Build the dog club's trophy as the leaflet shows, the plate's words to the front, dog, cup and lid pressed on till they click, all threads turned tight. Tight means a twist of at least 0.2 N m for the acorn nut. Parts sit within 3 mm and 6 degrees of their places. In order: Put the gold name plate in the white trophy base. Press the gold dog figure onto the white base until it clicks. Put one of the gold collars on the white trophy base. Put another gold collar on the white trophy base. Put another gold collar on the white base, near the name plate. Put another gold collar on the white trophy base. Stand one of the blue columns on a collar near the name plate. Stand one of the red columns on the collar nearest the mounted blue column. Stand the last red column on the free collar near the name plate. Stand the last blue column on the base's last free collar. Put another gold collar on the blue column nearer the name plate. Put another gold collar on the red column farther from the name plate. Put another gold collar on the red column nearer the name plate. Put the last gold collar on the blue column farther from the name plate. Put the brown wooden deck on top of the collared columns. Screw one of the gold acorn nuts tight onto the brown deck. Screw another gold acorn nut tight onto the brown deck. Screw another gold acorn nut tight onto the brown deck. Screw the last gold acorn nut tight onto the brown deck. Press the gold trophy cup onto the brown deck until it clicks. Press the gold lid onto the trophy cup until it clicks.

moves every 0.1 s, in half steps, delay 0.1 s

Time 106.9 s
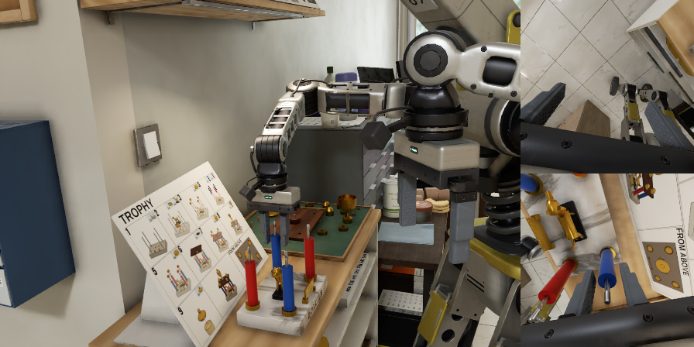C514 R503605501500600500411500545034e528532566 L550560389500600500482500598110e614521358

R500422500e507458505
R504424506500502500500
R509448516501506498500
R518482537501516498500
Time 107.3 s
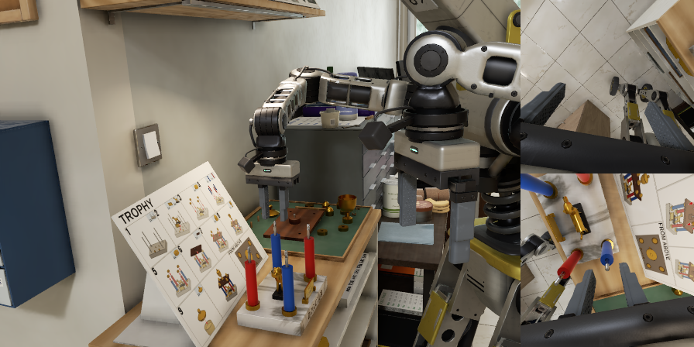C514 R504590502500600500411500546034e529524568 L550560389500600500482500598110e614521358

R528510560500526500500
R536528579500532500503
R543534588500536500500
R545536593500538500500
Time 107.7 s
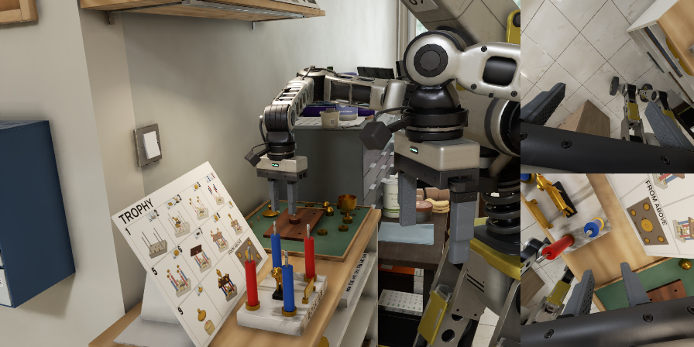C514 R510593516500600500422500563037e535525580 L550560389500600500482500598110e614521358

R543536592500540500500e566516578
R543536592501540498500
R544534590501538498500
R546534591501538498503
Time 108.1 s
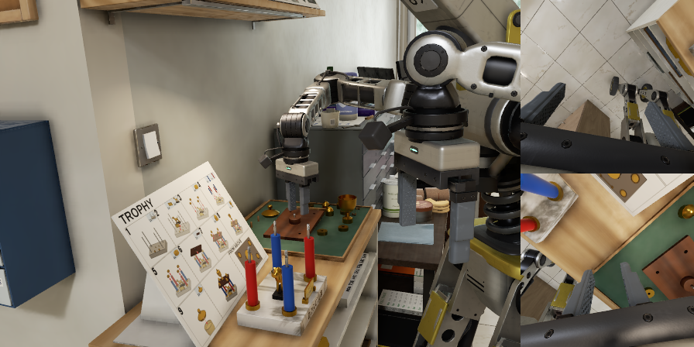C514 R520600537500600499444500583037e550529598 L550560389500600500482500598110e614521358

R545536593502538501500
R543536592502538501500
R543534592501538498500
R543534588501538498500
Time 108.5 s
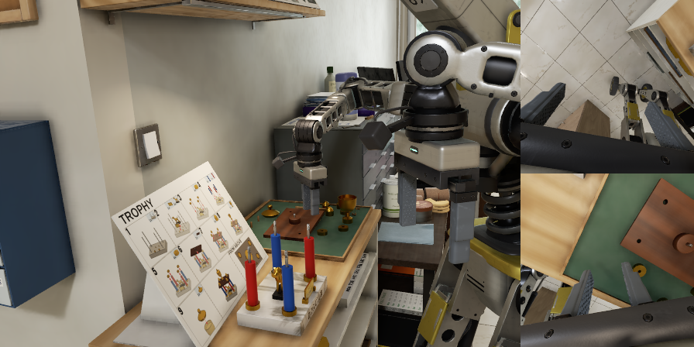C514 R530608557500600500471500596040e571536610 L550560389500600500482500598110e614521358

R539532580500534500500
R530530561500524500503
R517530534502514501500
R506524513
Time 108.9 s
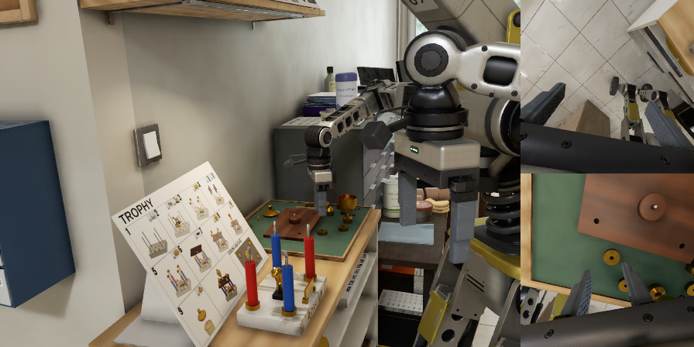C514 R538615572500600500492500600043e591539615 L551560389500600500482500598110e614521358

R500510504501502498500
hold
hold
hold
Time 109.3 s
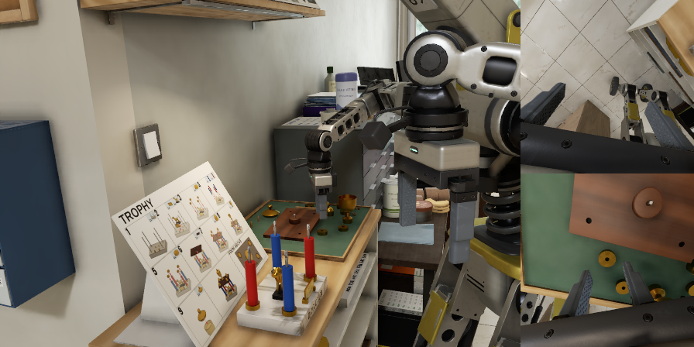C514 R538617573501600500494500600043e592539615 L550560389500600500482500598110e614521358

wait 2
R500516500499500502500
R500532500
R502546501
R500554500
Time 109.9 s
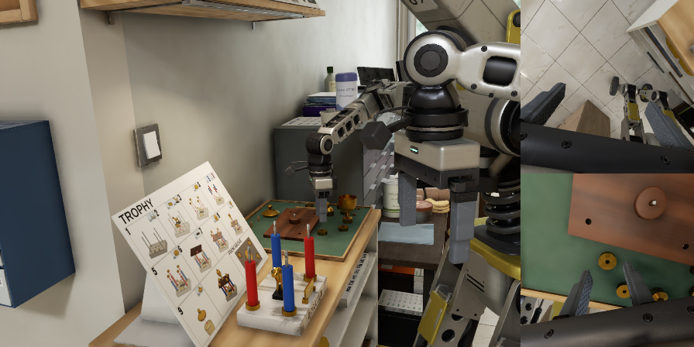C514 R538621573500600500494500600043e590539615 L550560389500600500482500598110e614521358

R500546500
R502532501
R502516501
hold
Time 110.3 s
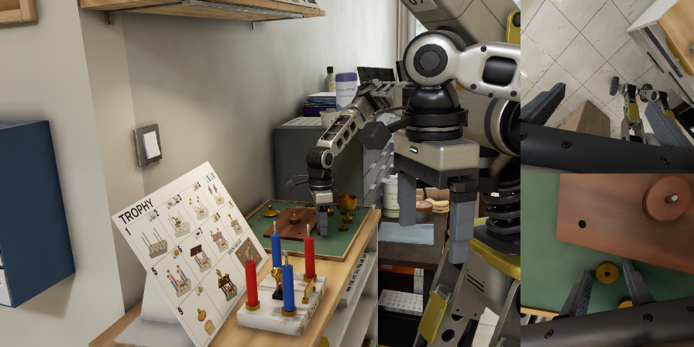C514 R538630573500600500494500600043e585539614 L550560389500600500482500598110e614521358

hold
R500500500500500500480
hold
hold
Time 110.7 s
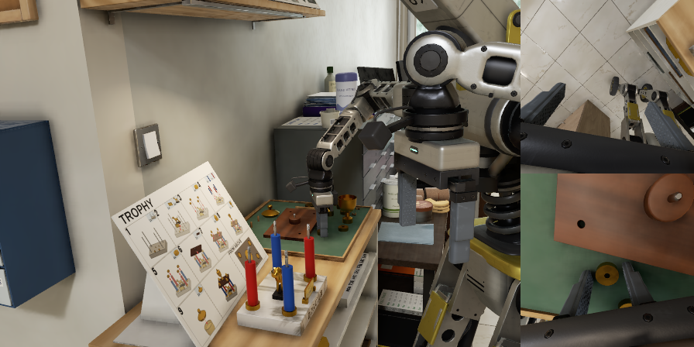C514 R538631573500600500494500600029e585539614 L550560389500600500482500598110e614521358

hold
R500496500500500500492
R501480498
R498460495
R487454478
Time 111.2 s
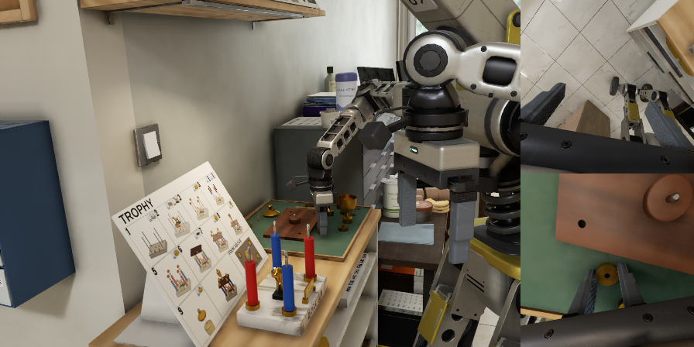C514 R538629573500600500494500600029e586539614 L550560389500600500482500598110e614521358

R476458456
R465464430
R457464412
R456462403
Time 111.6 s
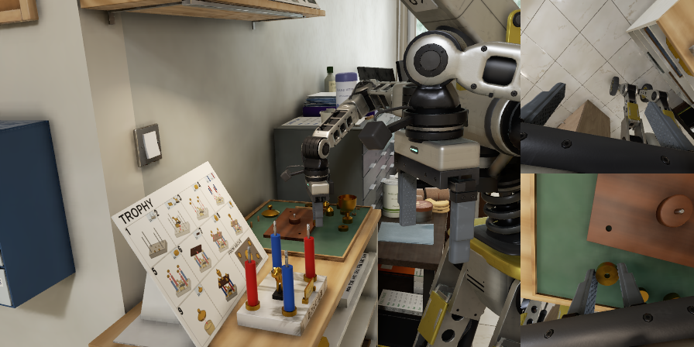C514 R534620564500600500494500600029e579538613 L550560389500600500482500598110e614521358

R459462402
R463464402
R466462401e408482438
R469462400e415478432
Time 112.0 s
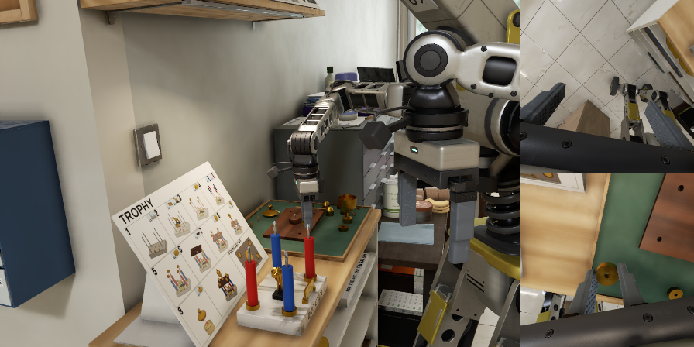C514 R524612543500600500494500600029e557536603 L550560389500600500482500598110e614521358

R471462398e422480426
R473462399e429480423
R476460398
R480462398
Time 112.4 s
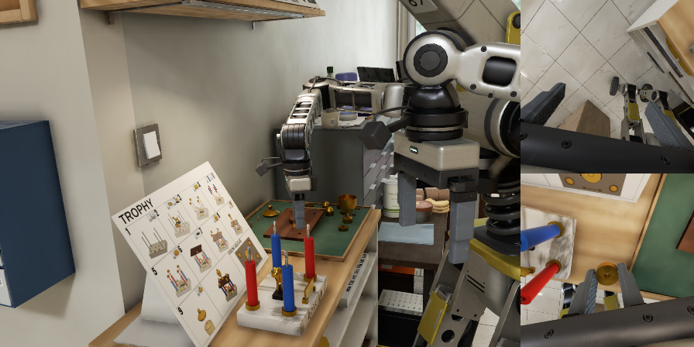C514 R518603520500600500494500600029e539531587 L550560389500600500482500598110e614521358

R483462396
R483460396
R483460396e468478406
R482460398e476476402
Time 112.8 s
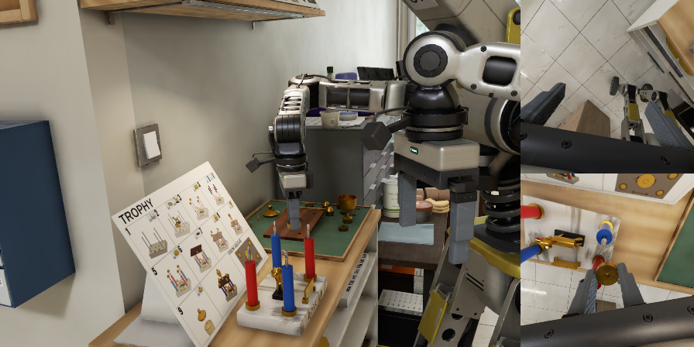C514 R514595498500600500494500600029e528528567 L550560389500600500482500598110e614521358

R485460397e483480401
R485460397
R485464402
R487482419
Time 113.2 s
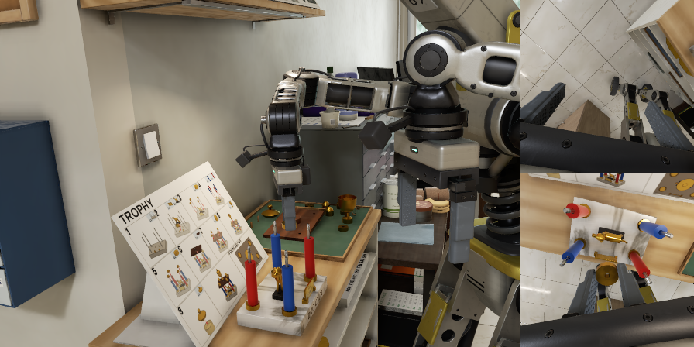C514 R510586475500600500494500600029e524524545 L550560389500600500482500598110e614521358

R489502440
R494524465
R498536484
R498528495
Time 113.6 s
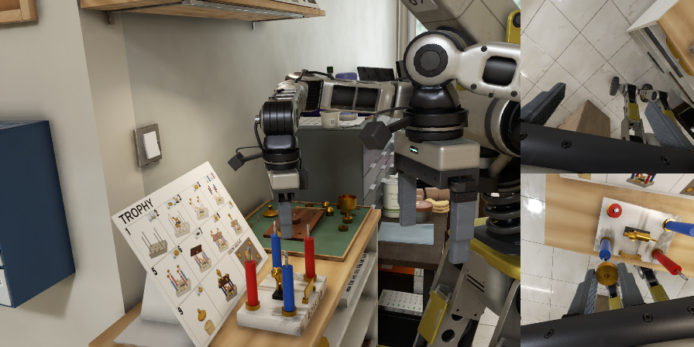C514 R508585461500600500494500600029e524525531 L550560389500600500482500598110e614521358

hold
hold
hold
R501512503
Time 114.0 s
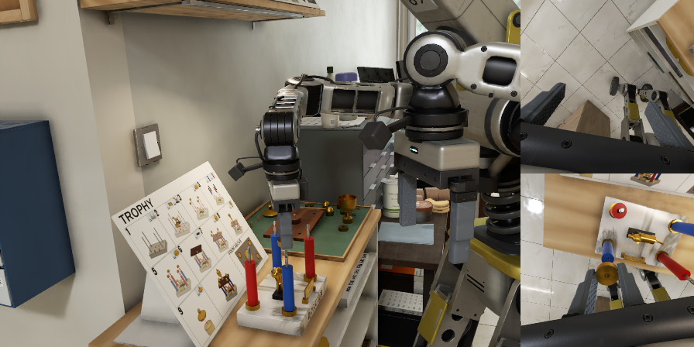C514 R508589461500600500494500600029e524527531 L550560389500600500482500598110e614521358

R501524503
R499532502e499510497
R500536500
R500540500
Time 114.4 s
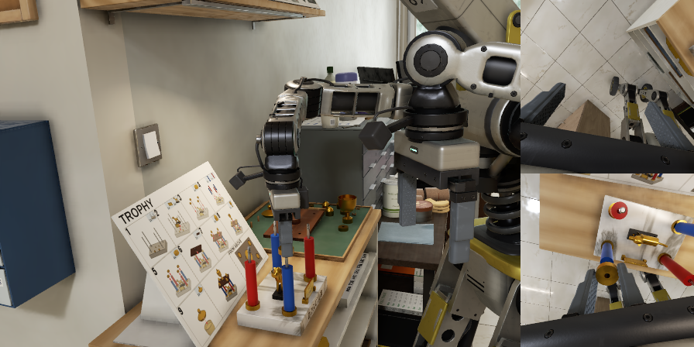C514 R508594461500600500494500600029e524529531 L550560389500600500482500598110e614521358

R500538500
R500522500
hold
hold
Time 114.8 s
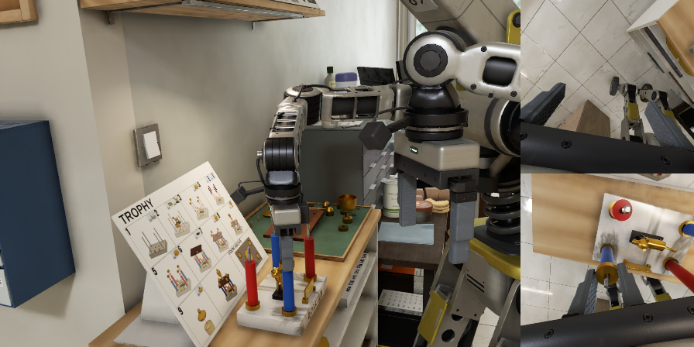C514 R508601461500600500494500600029e524533530 L550560389500600500482500598110e614521358

R500500500500500500513
hold
hold
hold
R500496500
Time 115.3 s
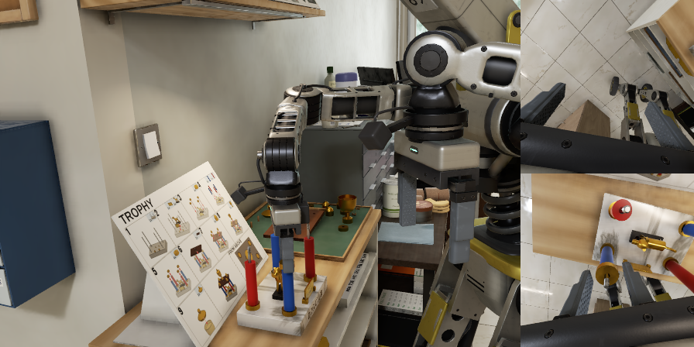C514 R508601461500600500494500600042e524533530 L550560389500600500482500598110e614521358

R500478500
R502458501
R502446505
R502442512
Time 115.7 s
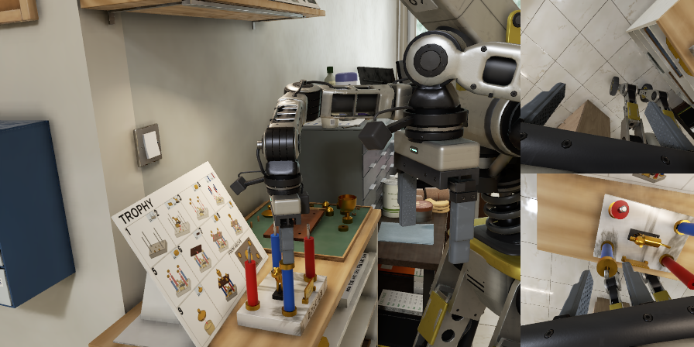C514 R508594461500600500494500600042e524531531 L550560389500600500482500598110e614521358

R508460533e499470534
R514482557
R522496582
R526500598
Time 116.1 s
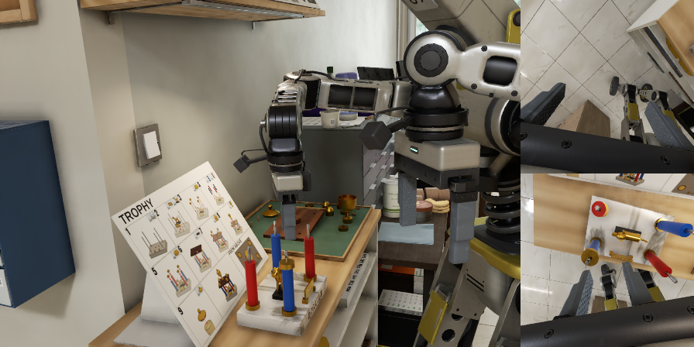C514 R510587470499600499494500600042e524525539 L550560389500600500482500598110e614521358

R526502603
R526502603e522494601
R527502605e530496598
R527502605e538500599
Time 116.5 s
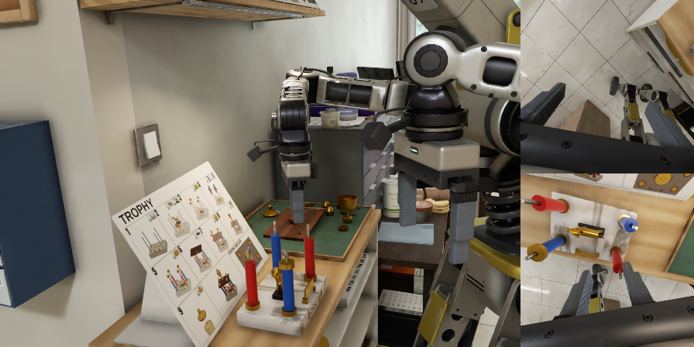C514 R516587493499600499494501600042e527524561 L550560389500600500482500598110e614521358

R527502605e546504596
R525502605e555506595
R525502605
R528502603
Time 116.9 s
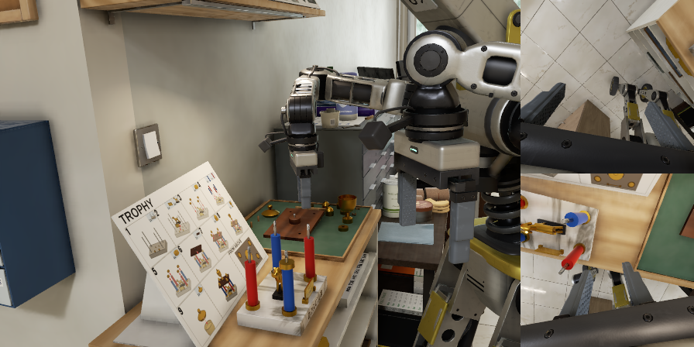C514 R522588515499600499494501600042e537525583 L550560389500600500482500598110e614521358

R528504603503500499500
R528506603
R531506602
R533506601
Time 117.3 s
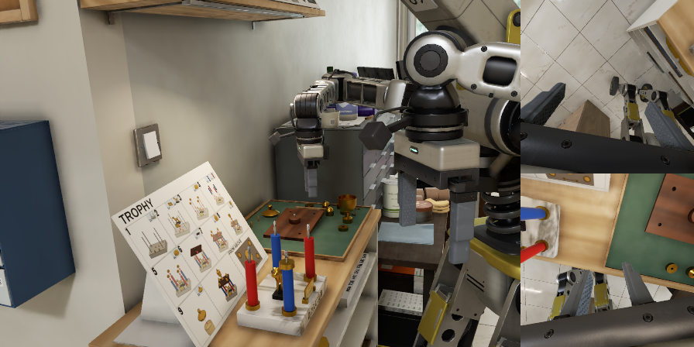C514 R529589538499600500494500600042e555529602 L550560389500600500482500598110e614521358

R533508601
R536510600
R538512599
R538512599e620538513
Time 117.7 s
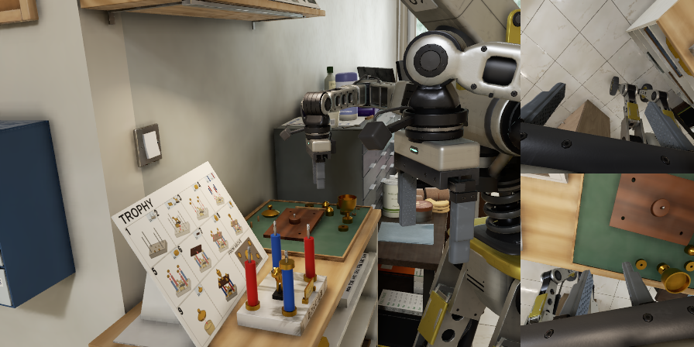C514 R536591560499600500494500600042e581536613 L550560389500600500482500598110e614521358

R540514600
R542516596
R542518596
R544518595
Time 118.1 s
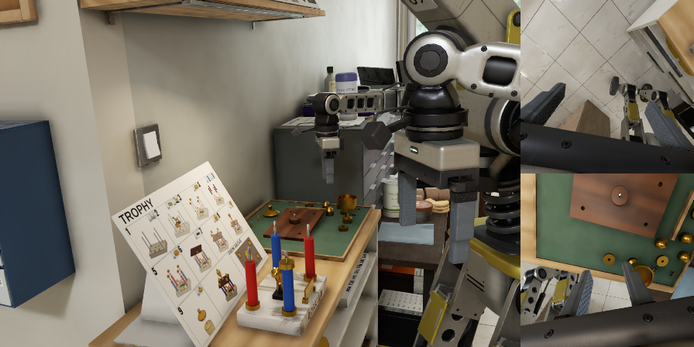C514 R546594581500600500494500600042e607543614 L550560389500600500482500598110e614521358

R544520595e583516475
R545522593e573516473
R544532586e560510474
R541544576e547504478
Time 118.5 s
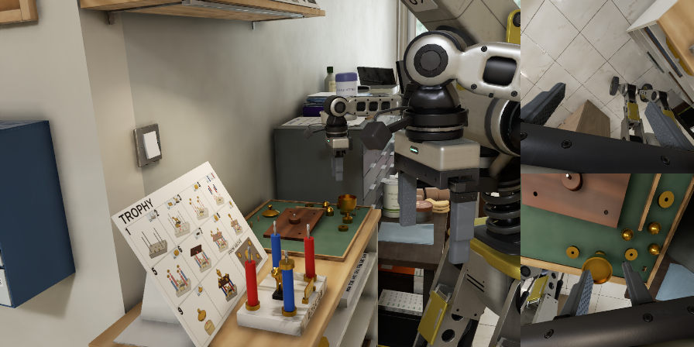C514 R555599602499600500494500600042e626547609 L550560389500600500482500598110e614521358

R531560557e527506485
R520570538e512510492
R508566518
R502550505
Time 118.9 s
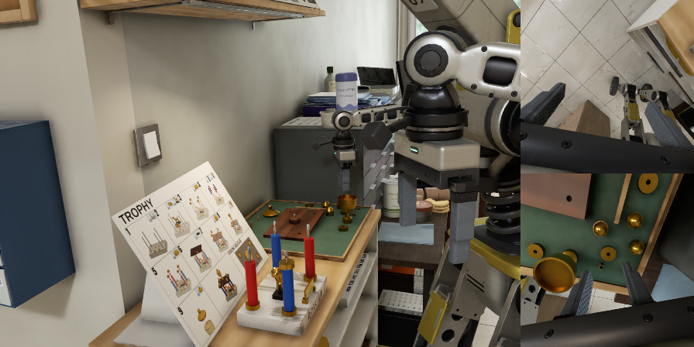C514 R562612613500600500494500600042e633548605 L550560389500600500482500598110e614521358

R500526500
R500508500
hold
hold
R501516498
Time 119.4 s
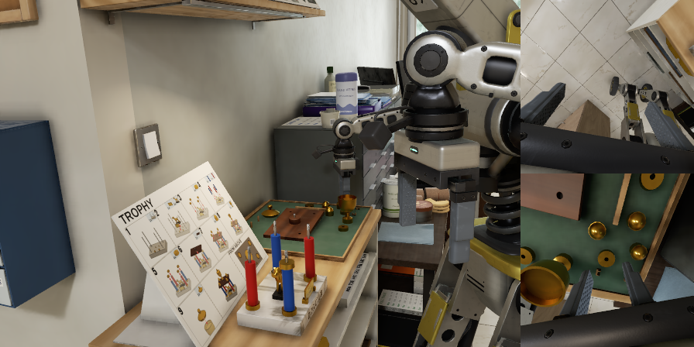C514 R562617613500600500494500600042e632549606 L550560389500600500482500598110e614521358

R501532498
R498546499e490510503
R498552499e488516502
R500546500e488514502
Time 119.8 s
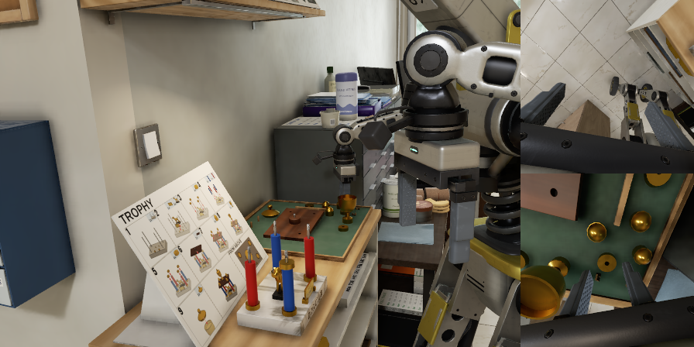C514 R562623613500600500494500600042e631550606 L550560389500600500482500598110e614521358

R500532500
R500516500
hold
hold
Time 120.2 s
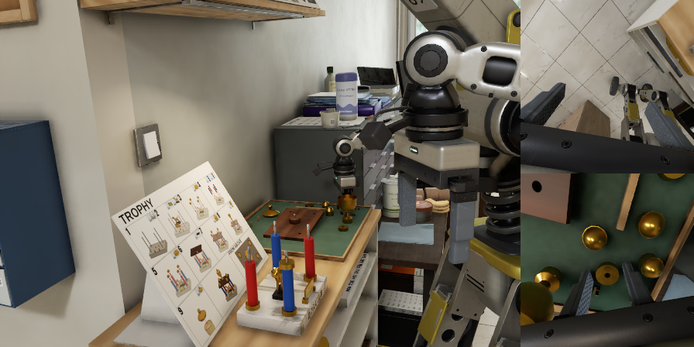C514 R562631613500600500494500600042e629552606 L550560389500600500482500598110e614521358

R501500498498500499481
hold
R500500500500500500500
hold
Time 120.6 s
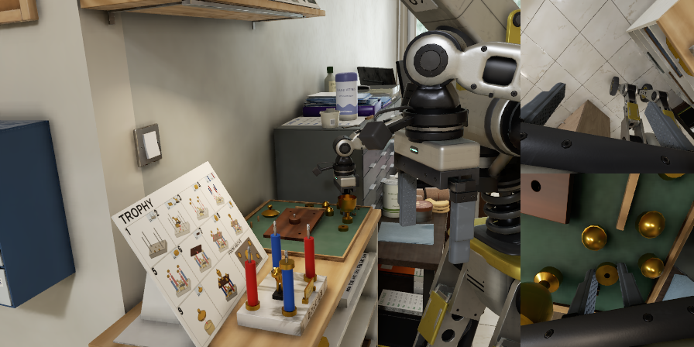C514 R562631613500600500494500600029e629552606 L550560389500600500482500598110e614521358

R500496500
R500478500500500500493
R499454497
R497428492e512488496
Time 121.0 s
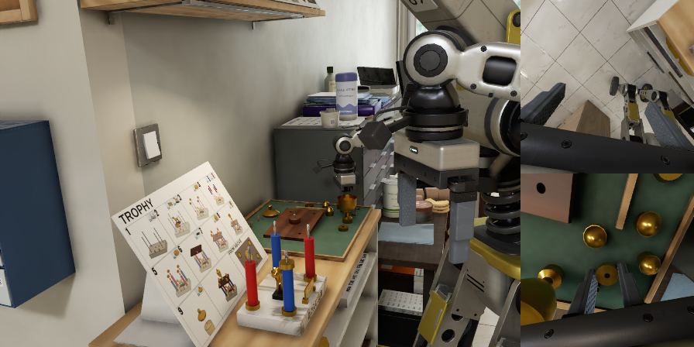C514 R562628613500600500494500600029e630551606 L550560389500600500482500598110e614521358

R492408482e510488497
R483404466e497490503
R474412447e480490512
R465428430e460494519
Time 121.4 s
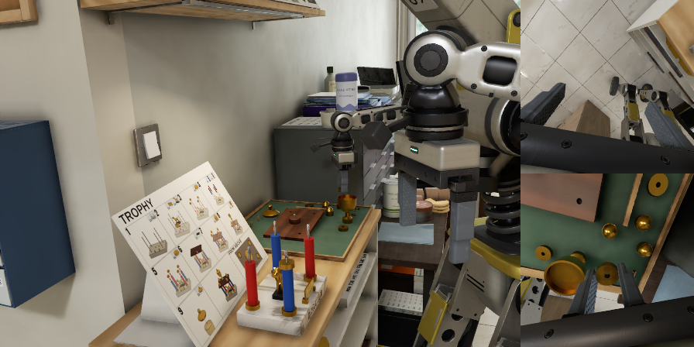C514 R559608607500600500494500600029e632548606 L550560389500600500482500598110e614521358

R459446417e447494524
R454462409e427492527
R452472404e412486528
R452478404e402486524
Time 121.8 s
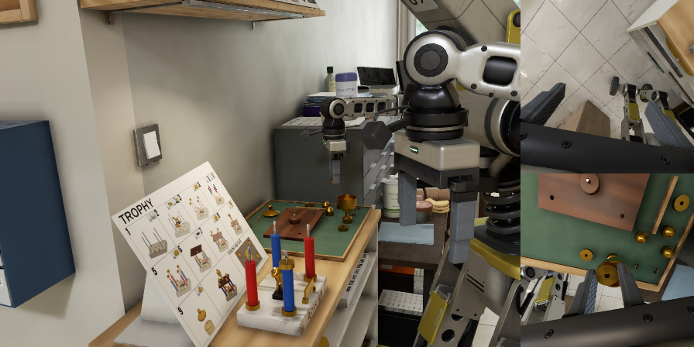C514 R550597589500600500494500600029e620547611 L550560389500600500482500598110e614521358

R452480404
R452482404
R453482402
R453484402
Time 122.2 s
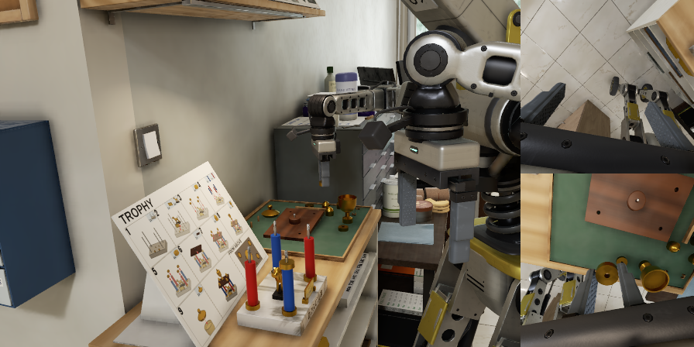C514 R539593568500600500494500600029e597541615 L550560389500600500482500598110e614521358

R451486401
R451486401
R450486403
R450488403e392462436
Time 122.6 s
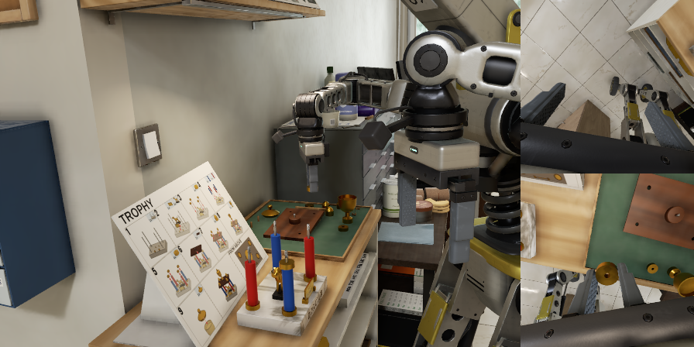C514 R530590549500600500494500600029e569532609 L550560389500600500482500598110e614521358

R452490404
R453490402
R451492401
R450494403
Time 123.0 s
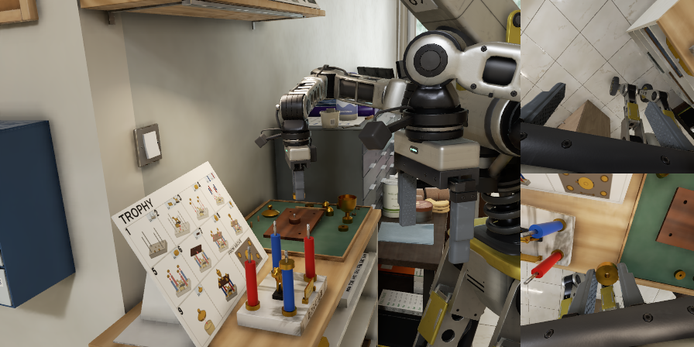C514 R518587525500600500494500600029e546525594 L550560389500600500482500598110e614521358

R450494403
R451496401e446488403
R451496401e455490403
R450496403e462500401
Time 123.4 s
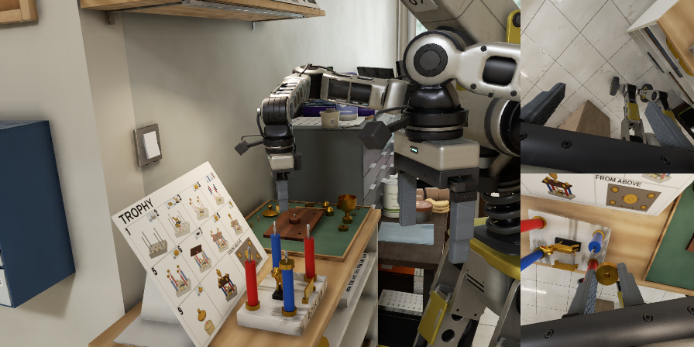C514 R509587506501600500494500600029e532523573 L550560389500600500482500598110e614521358

R450498403e469502398
R450500403
R451500406
R456500416
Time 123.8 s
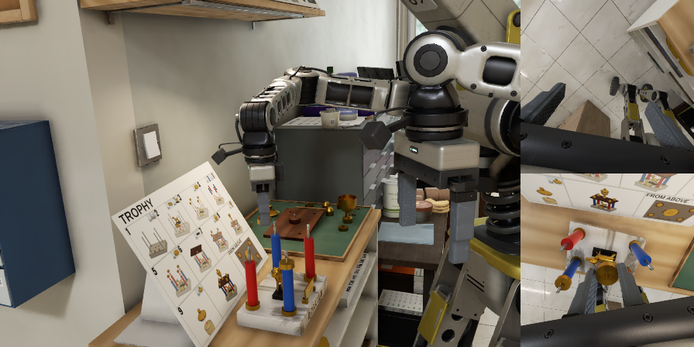C514 R497586482501600500494500600029e525523550 L550560389500600500482500598110e614521358

R461502429
R473510455
R487518480
R493514497
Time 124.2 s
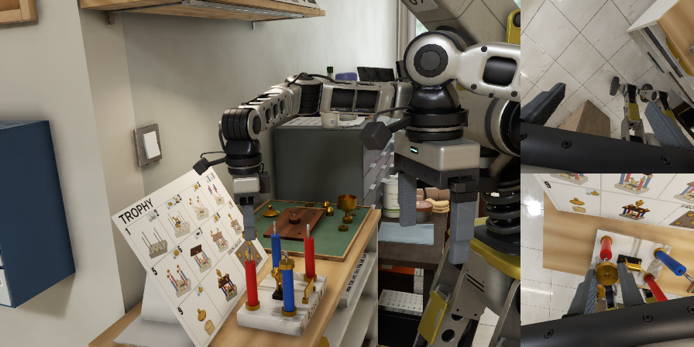C514 R490588468500600500494500600029e524526532 L550560389500600500482500598110e614521358

hold
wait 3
R500500500
R500506500
R499518502
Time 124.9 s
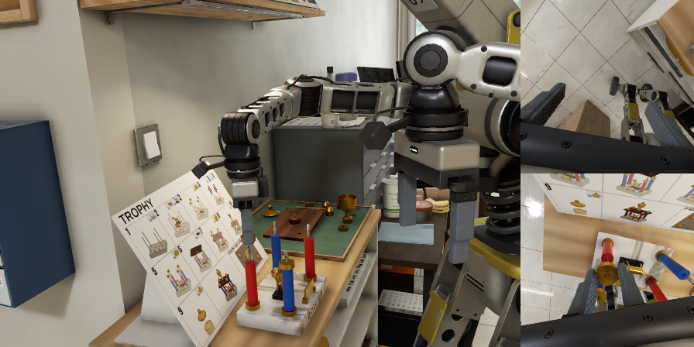C514 R490589468500600500494500600029e524528531 L550560389500600500482500598110e614521358

R499528502
R500534500
R500538500e499516497
R500540500e498514493
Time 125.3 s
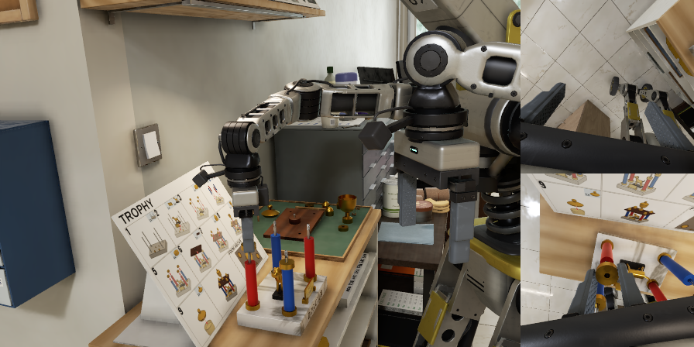C514 R490594468500600500494500600029e524531531 L550560389500600500482500598110e614521358

R500530500
R500516500
hold
R500500500
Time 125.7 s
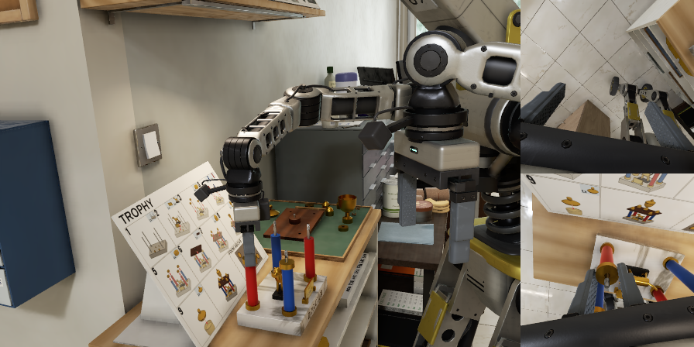C514 R490601468500600500494500600029e524533531 L550560389500600500482500598110e614521358

hold
R500500500500500500513
hold
hold
hold
